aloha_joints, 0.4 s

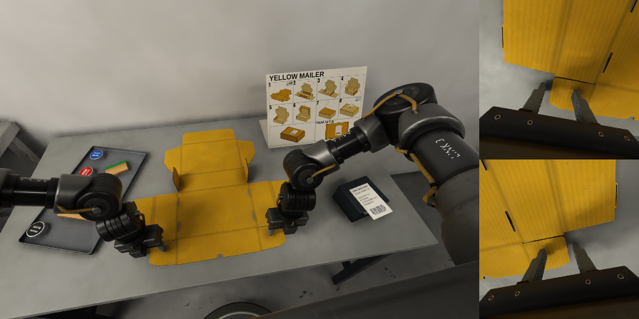R joints 79 29 -124 116 -52 -24 -6, 372 -198 17, 0 8 -100, -5 -100 -7, 50. L joints 79 29 -122 112 -54 -21 -15, 393 198 17, -1 -8 -100, -5 -100 8, 50. Torso joints 798. Base. Head -12 50. Camera 127 -16 709, 63 -13 -77, -20 -98 0
[1.379, 0.511, -2.126, 1.961, -0.935, -0.367, -0.264, 0.46, 1.385, 0.504, -2.172, 2.029, -0.914, -0.424, -0.109, 0.46, 0.798, 0.000, 0.000, 0.000, -0.204, 0.876]

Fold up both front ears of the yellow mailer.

[1.366, 0.476, -2.118, 1.947, -0.940, -0.374, -0.240, 0.46, 1.372, 0.466, -2.161, 2.008, -0.921, -0.426, -0.087, 0.47, 0.798, 0.000, 0.000, 0.000, -0.204, 0.876]
